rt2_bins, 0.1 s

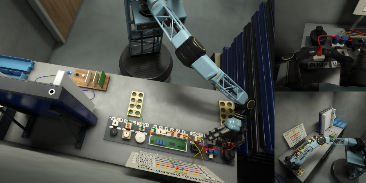R 1008 323 62, 77 -38 -51, -42 -91 5, 10, tips 0 -20 157, 30 126 155, 0 14 161, -30 126 155. Base. Camera 993 -209 1140, -36 3 -93, 15 99 -3

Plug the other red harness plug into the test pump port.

0 128 128 128 128 128 128 235 128 126 127 128 128 128 128 129 128 128 128 128 128 128 128
